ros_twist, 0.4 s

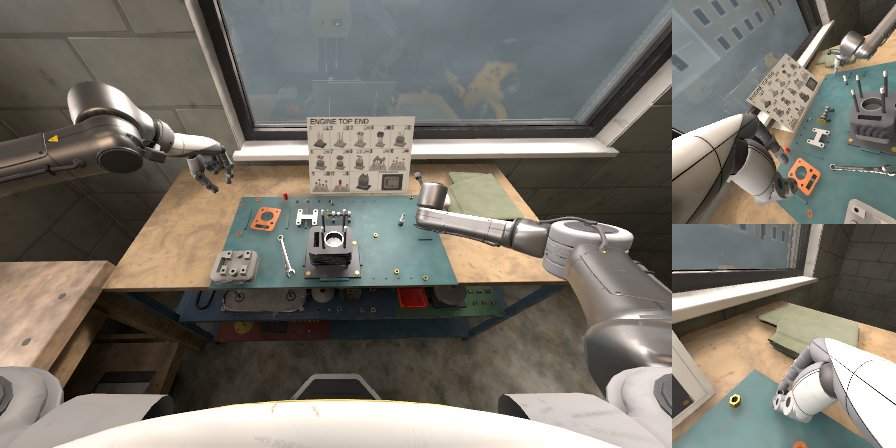R 769 -362 22, 45 15 -88, 28 -96 -3, 0, tips 17 40 134, 17 63 135, 7 47 76, -11 44 67. L 574 290 297, 0 0 -100, -82 58 0, 11, tips 15 -31 134, 17 -70 135, 7 -47 80, -11 -44 71. Base. Head 0 50. Camera 133 0 666, 64 0 -77, 0 -100 0

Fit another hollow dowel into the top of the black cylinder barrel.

right_twist: {linear: {x: 0.000, y: 0.001, z: 0.011}, angular: {x: 0.00, y: 0.00, z: 0.00}}
right_gripper: {position: 0.000}
right_thumb: {thumb_x: 0.000, thumb_y: 0.000, thumb_z: 0.000}
right_index: {index_x: 0.000, index_y: 0.000, index_z: 0.000}
right_middle: {middle_x: 0.000, middle_y: 0.001, middle_z: -0.009}
right_ring: {ring_x: 0.000, ring_y: 0.003, ring_z: -0.009}
left_twist: {linear: {x: 0.000, y: 0.000, z: 0.000}, angular: {x: 0.00, y: 0.00, z: 0.00}}
left_gripper: {position: 0.011}
left_thumb: {thumb_x: 0.000, thumb_y: 0.000, thumb_z: 0.000}
left_index: {index_x: 0.000, index_y: 0.000, index_z: 0.000}
left_middle: {middle_x: 0.000, middle_y: 0.000, middle_z: 0.000}
left_ring: {ring_x: 0.000, ring_y: 0.000, ring_z: 0.000}
cmd_vel: {linear: {x: 0.000, y: 0.000}, angular: {z: 0.000}}
head: {pan: 0.00, tilt: 0.00}
